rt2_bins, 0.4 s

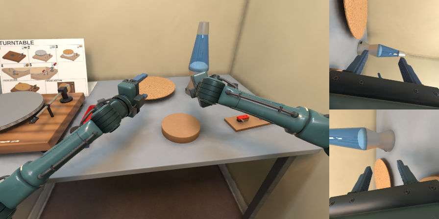R 677 -147 137, 91 -8 -41, -42 -31 -85, 60. L 646 63 163, 92 -39 1, -3 -6 100, 73. Base. Head -1 34. Camera 118 -2 412, 83 -2 -55, -2 -100 0

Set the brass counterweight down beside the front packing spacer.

0 126 75 121 93 170 111 116 144 134 120 127 134 135 57 128 128 128 128 128
